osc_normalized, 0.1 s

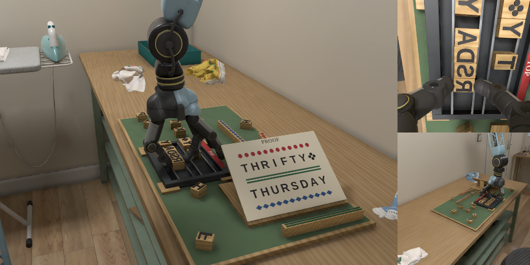R 404 184 50, 5 3 -100, 93 35 6, 26, tips 0 -26 175, 30 104 172, 0 24 178, -30 102 172. Camera 452 -630 484, 0 91 -41, 100 0 1

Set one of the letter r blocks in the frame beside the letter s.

[-0.009, 0.009, -0.004, 0.000, 0.000, 0.000, 0.85, 0.000, 0.000, 0.000, 0.000, 0.000, 0.000, 0.000, 0.000, 0.000, 0.000, 0.000, 0.000]
